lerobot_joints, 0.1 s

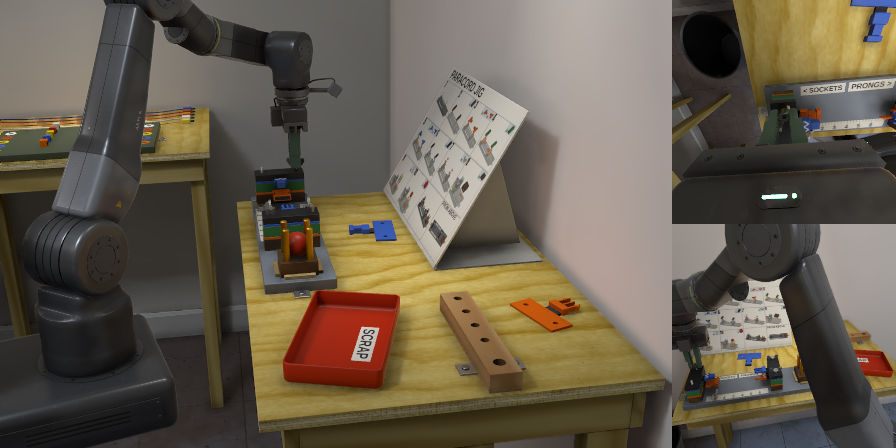R joints -39 37 69 0 74 54, 530 292 923, 0 0 -100, -26 -97 0, 14. Torso joints 338. Base. Camera -15 -1214 1395, 36 86 -36, 92 -40 -2
{"j1.pos": -38.6, "j2.pos": 36.5, "j3.pos": 69.2, "j4.pos": -0.1, "j5.pos": 74.4, "j6.pos": 53.5, "grip.pos": 13, "t1.pos": 337.7, "forward.pos": 0.0, "left.pos": 0.0, "turn_left.pos": 0.0}

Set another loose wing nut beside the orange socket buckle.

{"j1.pos": -38.6, "j2.pos": 36.4, "j3.pos": 68.9, "j4.pos": -0.1, "j5.pos": 74.8, "j6.pos": 53.5, "grip.pos": 0, "t1.pos": 337.7, "forward.pos": 0.0, "left.pos": 0.0, "turn_left.pos": 0.0}
